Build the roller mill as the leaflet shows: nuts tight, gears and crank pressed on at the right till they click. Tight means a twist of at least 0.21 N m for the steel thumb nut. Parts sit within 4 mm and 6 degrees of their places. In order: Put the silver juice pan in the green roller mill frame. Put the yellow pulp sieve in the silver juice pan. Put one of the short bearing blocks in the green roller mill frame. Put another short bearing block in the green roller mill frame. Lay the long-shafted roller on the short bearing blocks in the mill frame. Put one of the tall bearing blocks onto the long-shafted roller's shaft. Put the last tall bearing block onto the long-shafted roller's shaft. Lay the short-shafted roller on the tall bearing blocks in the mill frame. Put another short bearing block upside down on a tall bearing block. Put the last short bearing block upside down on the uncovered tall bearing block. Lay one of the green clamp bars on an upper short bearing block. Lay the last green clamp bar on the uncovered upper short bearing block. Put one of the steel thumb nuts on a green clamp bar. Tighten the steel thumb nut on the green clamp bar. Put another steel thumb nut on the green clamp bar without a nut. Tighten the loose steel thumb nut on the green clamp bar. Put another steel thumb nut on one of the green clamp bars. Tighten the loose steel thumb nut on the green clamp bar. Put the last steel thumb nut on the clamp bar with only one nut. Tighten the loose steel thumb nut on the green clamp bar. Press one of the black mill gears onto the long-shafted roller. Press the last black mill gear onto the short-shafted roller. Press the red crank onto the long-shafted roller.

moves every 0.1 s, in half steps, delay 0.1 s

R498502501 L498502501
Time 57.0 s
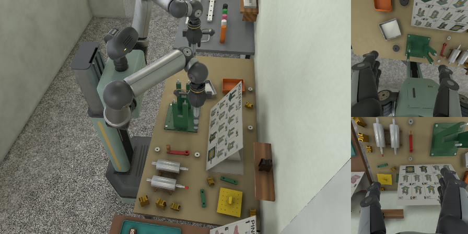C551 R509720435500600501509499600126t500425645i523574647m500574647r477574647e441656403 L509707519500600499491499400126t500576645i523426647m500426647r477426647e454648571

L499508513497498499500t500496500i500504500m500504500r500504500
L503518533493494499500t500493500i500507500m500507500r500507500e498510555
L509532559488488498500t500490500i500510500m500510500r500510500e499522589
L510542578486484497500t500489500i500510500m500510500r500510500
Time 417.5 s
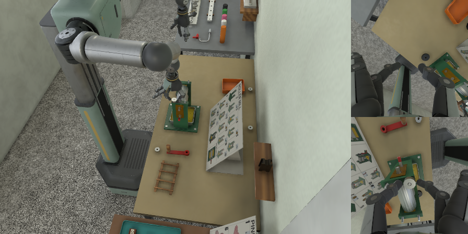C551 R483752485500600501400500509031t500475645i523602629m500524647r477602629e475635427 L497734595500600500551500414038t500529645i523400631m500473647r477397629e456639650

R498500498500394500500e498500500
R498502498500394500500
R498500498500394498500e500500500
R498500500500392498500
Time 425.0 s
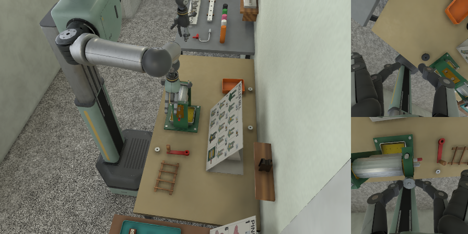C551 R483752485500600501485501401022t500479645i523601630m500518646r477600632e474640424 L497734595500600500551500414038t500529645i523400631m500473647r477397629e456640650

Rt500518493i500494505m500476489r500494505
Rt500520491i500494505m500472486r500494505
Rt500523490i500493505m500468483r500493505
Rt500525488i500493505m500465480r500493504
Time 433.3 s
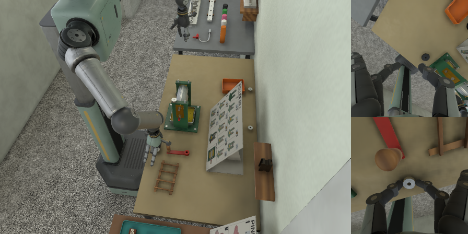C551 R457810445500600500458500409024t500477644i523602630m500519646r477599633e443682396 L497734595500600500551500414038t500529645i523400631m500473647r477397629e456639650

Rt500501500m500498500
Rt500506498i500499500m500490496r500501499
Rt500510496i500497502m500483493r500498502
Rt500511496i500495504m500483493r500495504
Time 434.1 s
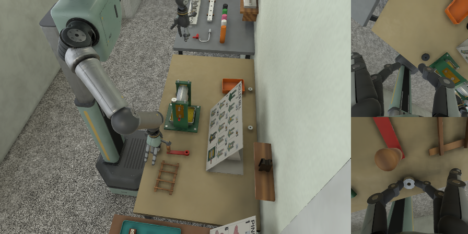C551 R457810445500600500458500409021t500479644i523588641m500517645r477588640e443682396 L497734595500600500551500414038t500529645i523400631m500473647r477397629e456639650

R498488500
R498464500
R500438510500492500500
R498418529500480500500
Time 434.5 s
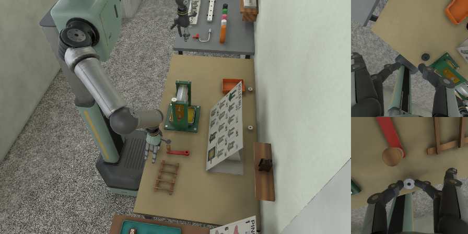C551 R457802446500600500460500408021t500479644i523585643m500517645r477586642e443678393 L497734595500600500551500414038t500529645i523400631m500473647r477397629e456639650

R499408549500470500500
R500408563500464502500
R501408573500462502500
R500410577500462500500
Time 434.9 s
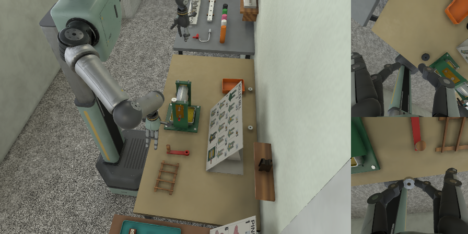C551 R457781459500600501484501401021t500479644i523585643m500517645r477586642e450670396 L497734595500600500551500414038t500529645i523400631m500473647r477397629e456639650

R500410577500462500500
R498410577500460500500
R500414577500462502500
R502414579500462502500e569432582
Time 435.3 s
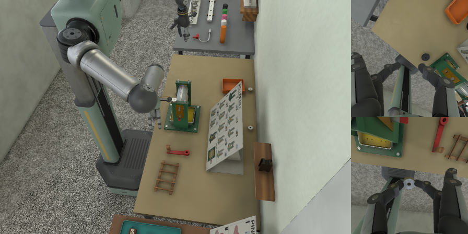C551 R457761476500600501514501401021t500479644i523585643m500517645r477587642e464661409 L497734595500600500551500414038t500529645i523400631m500473647r477397629e456639650

R504416580498462500500e570416597
R509418582498462500500e559396604 Le500498500
R521424584500462500500e539404597
R535432586500462500500e525428581
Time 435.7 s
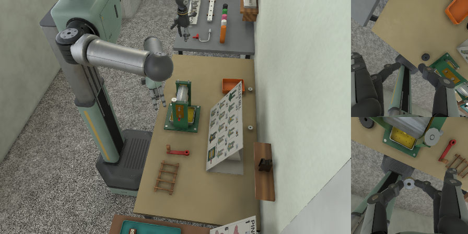C551 R460743494500600500542500409021t500479644i523585643m500517645r477587642e477641430 L497734595500600500551500414038t500529645i523400631m500473647r477397629e456639650

R551450581500462502500e515456571
R570472574502464500500e510472563
R577490565502468500500
R568504550500472500500
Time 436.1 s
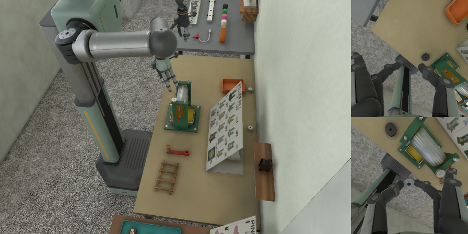C551 R474736510500600500565500424021t500479644i523585643m500517645r477587642e479634444 L497734595500600500551500414038t500529645i523400631m500473647r477397629e456639650

R556512538500476500500
R543516528502482498500
R529520520502486498500
R516524512
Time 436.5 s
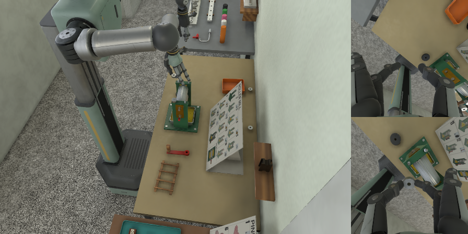C551 R485739518500600500575501434021t500479644i523585643m500517645r477587642e481635452 L497734595500600500551500414038t500529645i523400631m500473647r477397629e456639650

R509524505500496500500
R502522500
R498518498502500498500
R498516498502500498500
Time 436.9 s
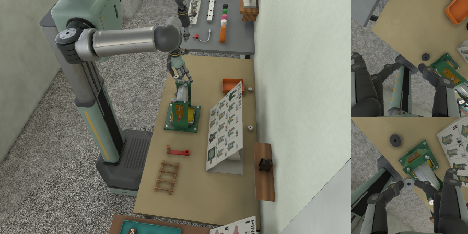C551 R486743518500600500577500436021t500479644i523585643m500517645r477587641e481638454 L497734595500600500551500414038t500529645i523400631m500473647r477397629e456639650

R498512498
R498506498
hold
hold
hold
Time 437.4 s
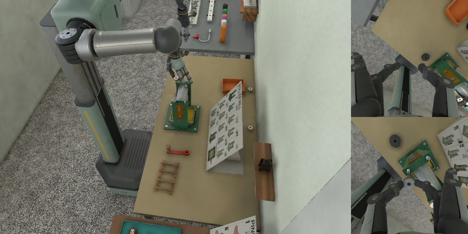C551 R486745518500600501577500436021t500479644i523585643m500517645r477587641e481639454 L497734595500600500551500414038t500529645i523400631m500473647r477397629e456639650

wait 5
R498502500
R501504504
R503506506
R505506505
R505506507
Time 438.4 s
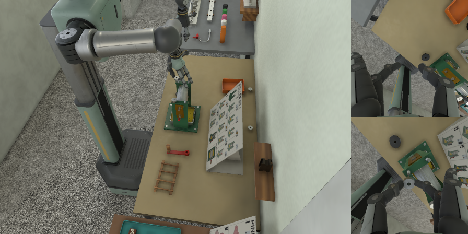C551 R487746519500600501577500436021t500479644i523585643m500517645r477587641e481640455 L497734595500600500551500414038t500529645i523400631m500473647r477397629e456639650

R503506508502500498500
R501508506
R503506504
R500506502
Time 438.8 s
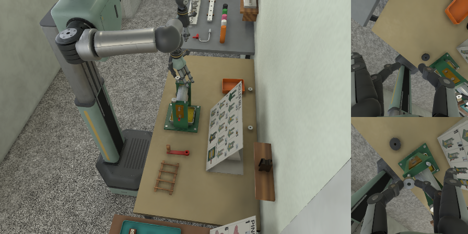C551 R488747521501600501577500436021t500479644i523585643m500517645r477587641e481641456 L497734595500600500551500414038t500529645i523400631m500473647r477397629e456639650

R498506500
R498510500
R498512498
R498512498
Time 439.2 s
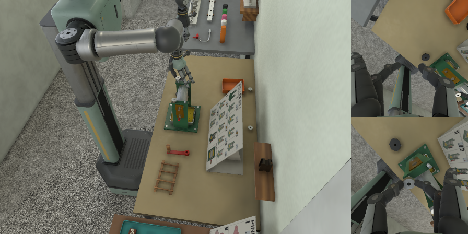C551 R488749522501600501577500436021t500479644i523585643m500517645r477587641e481642457 L497734595500600500551500414038t500529645i523400631m500473647r477397629e456639650

R498510498
R498512498
R498512498
R498512498
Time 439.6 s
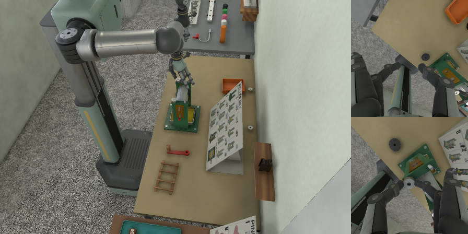C551 R489751522501600501577500436021t500479644i523585643m500517645r477587641e481644457 L497734595500600500551500414038t500529645i523400631m500473647r477397629e456639650

R498500498
hold
hold
hold
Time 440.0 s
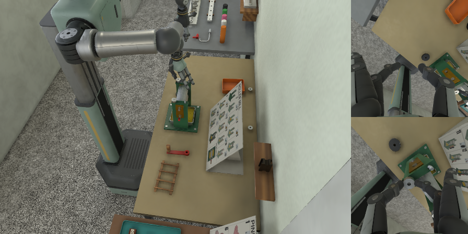C551 R489751522501600501577500436021t500479644i523585643m500517646r477587641e481643457 L497734595500600500551500414038t500529645i523400631m500473647r477397629e456639650

hold
hold
R498502498500544500500
R496502499500590500500t500513495i500504497m500481492
R496502499502608500500t500514495m500480492
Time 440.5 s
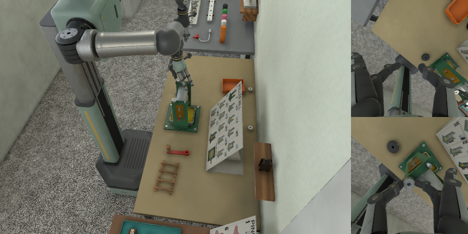C551 R488751522501600501552500414021t500479644i523585643m500517646r477587641e481646456 L497734595500600500551500414038t500529645i523400631m500473647r477397629e456639650

R498502498502608500500
R498500498502608500500e498524490
R498500498502608500500e499504496
R498502498502608500500e500498498
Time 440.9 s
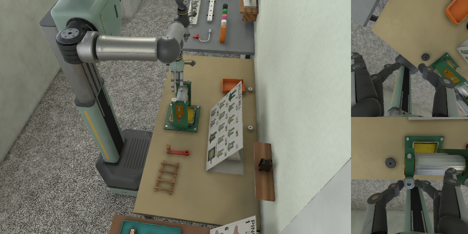C551 R488751521501600501473501404020t500479644i523584643m500517646r477587641e481651454 L497734595500600500551500414038t500529645i523400631m500473647r477397629e456639650

R498500498502608500500e500496500
R498500500502608502500
R498502500502608502500e500498500
R498500498502608500500e500498498
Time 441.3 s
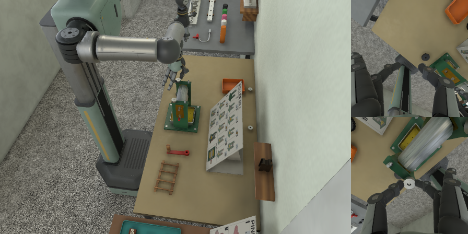C551 R488751521501600501411501454020t500480644i523584643m500518646r477587641e481651454 L497734595500600500551500414038t500529645i523400631m500473647r477397629e456639650

R498500498502608500500e500494500
R500502498502608500500e500500498
R500500498502608500500e500500502
R500500498502608500500e500502500
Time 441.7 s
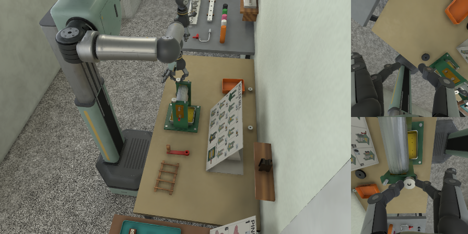C551 R488751522502600501406501533021t500480644i523584643m500518646r477587641e481651454 L497734595500600500551500414038t500529645i523400631m500473647r477397629e456639650

R500502498502608500500e500496500
R500500498502608500500e500498502
R500500498502608500500e500494502
R500500498502610502500e500496500
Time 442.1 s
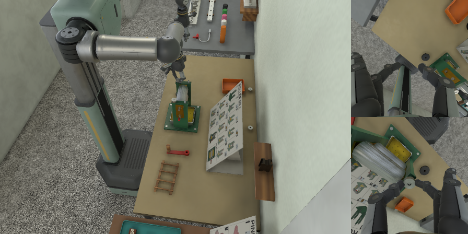C551 R488751522502600501459500591020t500480644i523584643m500518646r477587641e481651455 L497734595500600500551500414038t500529645i523400631m500473647r477397629e456638650

R500500498502608502500e500494500
R498500498502608500500e500500500
R498500498500608500500e500504502
R500500498502608502500e500500500
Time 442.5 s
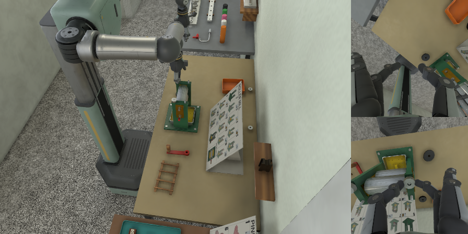C551 R488751522501600501538499592020t500480644i523584643m500518646r477587641e481651455 L497734595500600500551500414038t500529645i523400631m500473647r477397629e456639650

R498500498502610500500e500504498 Le500502500
R497500496502608500500
R498500498502600500500
R498500498500562500500
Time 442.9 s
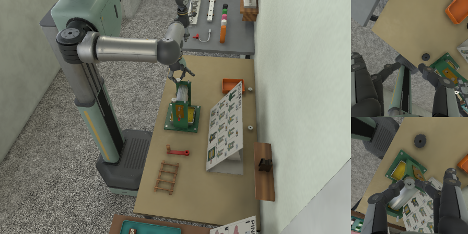C551 R488751522501600501593498537020t500480644i523584643m500518646r477587641e481655454 L497734595500600500551500414038t500529645i523400631m500473647r477397629e456639650

R497500496500524500500
hold
hold
R498504498500498502500t500509497i500504498m500484494r500501499
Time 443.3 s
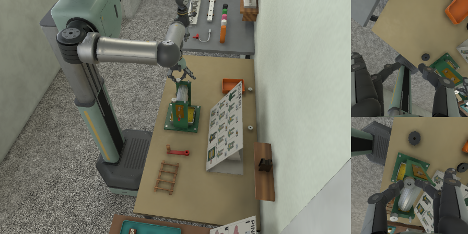C551 R488751522501600501596499527020t500480644i523584643m500518646r477587641e481656454 L497734596500600500551500414038t500529645i523400631m500473647r477397629e456639650

R496506501t500503499i500501499m500494498r500501500
R496504501500498502500t500499500i500499500m500501500
R496504499500490500500i500499501r500501499
R498504498500454500500t500499500e504480510
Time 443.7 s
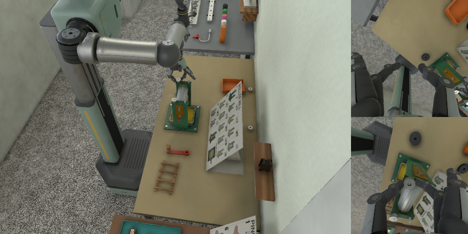C551 R488751522500600501595500531024t500479644i523584643m500520646r477587641e481656454 L497734595500600500551500414038t500529645i523400631m500473647r477397629e456639650

R498504500500418500500t500499500m500501500r500499501
R498500500500398500500t500497500i500502499m500503500r500501499
R498500498500394500500t500497500i500503498r500502499
R497502496500394500500r500502498e502466512
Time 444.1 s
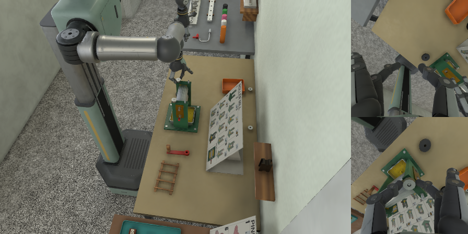C551 R488751522500600500553500585029t500476644i523586642m500522646r477586642e481650456 L497734595500600500551500414038t500529645i523400631m500473647r477397629e456640650

R497502496500392498500t500499500i500505496r500507496
R498500498500392498500i500510493r500505496
R498500498500394500500i500509494r500510492
R498500500500392500500i500513490r500509493e498464516
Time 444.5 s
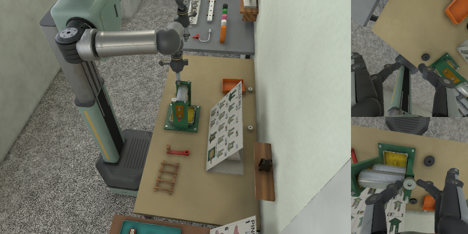C551 R488752522500600501474499597031t500475644i523590639m500523646r477592638e481643459 L497734595500600500551500414038t500529645i523400631m500473647r477397629e456639650

R498502498500394500500i500509493r500510492
R499500496500394500500i500505496r500507494
R500500498500394500500i500504497m500501500
R498502498500394498500i500504497e494462525
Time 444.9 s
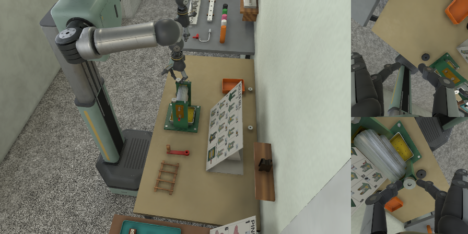C551 R488752522500600501412500548031t500475644i523597634m500523646r477601630e481636462 L497734595500600500551500414038t500529645i523400631m500473647r477397629e456639650

R498502498500394498500
R498500498500394500500i500504496e497486509
R498500498500394500500e501504494
R497502496500392500500i500504496e500500498
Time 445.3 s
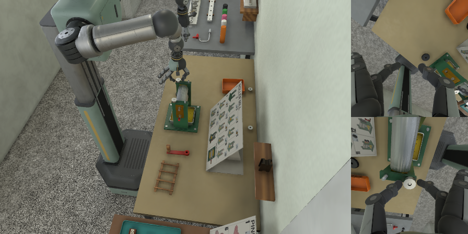C551 R488752522500600501405500470032t500475644i523599632m500524646r477602629e480632465 L497734596500600500551500414038t500529645i523400631m500473647r477397629e456639650

R498502498500392500500i500503498e500500500
R498500500500392498500e500498500
R498500498500392498500i500504497e500500500
R498502498500392500500i500502498e500502500
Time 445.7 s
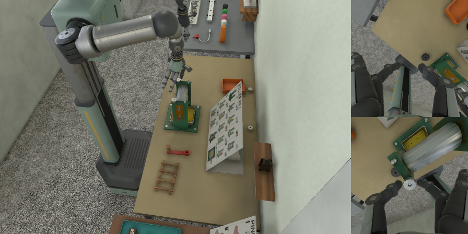C551 R488752522500600501457501410032t500475644i523602630m500524646r477602629e480631465 L497734595500600500551500414038t500529645i523400631m500473647r477397629e456639650

R498502498500394500500e500500500
R498502498500394500500i500501499e500500500
R496500499500392500500e501504496
R496500499500394500500e500504502
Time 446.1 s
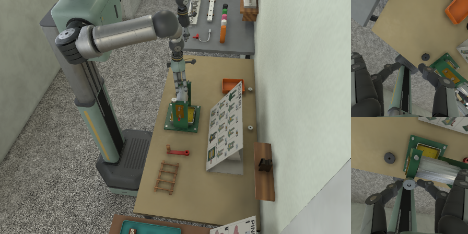C551 R488752522499600501536501407032t500475644i523601631m500524646r477602629e480632465 L497734595500600500551500414038t500529645i523400631m500473647r477397629e456639650

R498500498500392498500e500502500
R498502498500392498500
R498502498500402500500
R498500498500438500500
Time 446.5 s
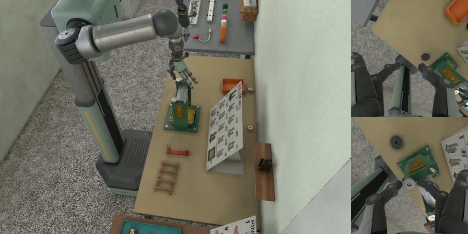C551 R488752522500600500591501459032t500475644i523601630m500524646r477602629e479630467 L497734595500600500551500414038t500529645i523400631m500473647r477397629e456639650

hold
hold
hold
hold
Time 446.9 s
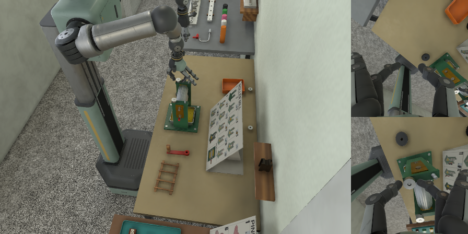C551 R488752522500600501595500469032t500475644i523601630m500524646r477602629e479629468 L497734595500600500551500414038t500529645i523400631m500473647r477397629e456639650

Rt500501500i500501499m500499500
R498500498500502500500t500504500m500495500
hold
R498502498500510500500m500495500
R498502498500544500500t500504500m500496500
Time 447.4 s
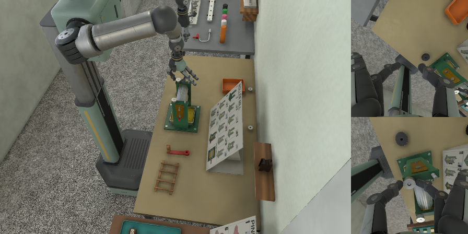C551 R488752522500600500594501465025t500478644i523601631m500520647r477602629e479629468 L497734595500600500551500414038t500529645i523400631m500473647r477397629e456639650

R498502498500580500500t500502500m500495499r500500501
R498502498500598500500t500508497i500499501m500487495r500497503
R498502498500604500500t500513495i500496504m500479491r500494505
R498502498502604500500t500514495i500493506m500479491r500494505
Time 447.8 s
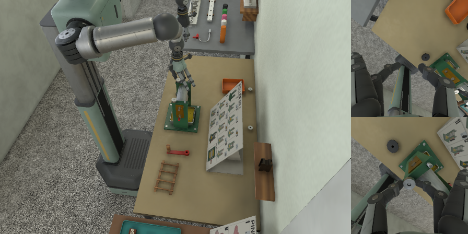C551 R488752522499600501551501414021t500479644i523599632m500518646r477600632e481636463 L497734595500600500551500414038t500529645i523400631m500473647r477397629e456639650

R498500500500604500500t500514495i500492506m500479491r500494505
R496500501500604500500i500494505r500494505
R496500501500604500500i500494504r500493505
R498500500500606500500r500493505
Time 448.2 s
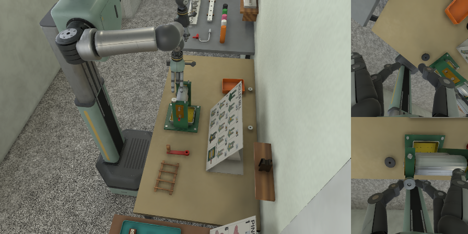C551 R488752522499600501475501403020t500480644i523591638m500518646r477593637e481643458 L497734595500600500551500414038t500529645i523400631m500473647r477397629e456639650

R498500500500606500500r500494504
R496500501500604498500r500494503
R498500500500604498500
R498500500502606500500e498524488
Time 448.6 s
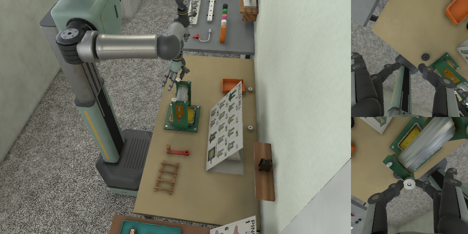C551 R488752522500600500413500450020t500480644i523584643m500518646r477585642e481651456 L497734595500600500551500414038t500529645i523400631m500473647r477397629e456639650

R498500500502606500500r500495502e499502496
R498500500500606500500r500494503e501498504
R498500500500606500500e501494504
R498500500500604500500e500502502
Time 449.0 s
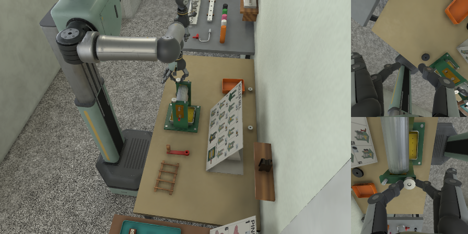C551 R488752522500600501404500528020t500480644i523584643m500518646r477579644e481651455 L497734595500600500551500414038t500529645i523400631m500473647r477397629e456639650

R498500500500604500500e500502502
R498500498502606500500e500498502 Le502496498
R498500498502604500500e500492498
R498500498500604500500e501498504
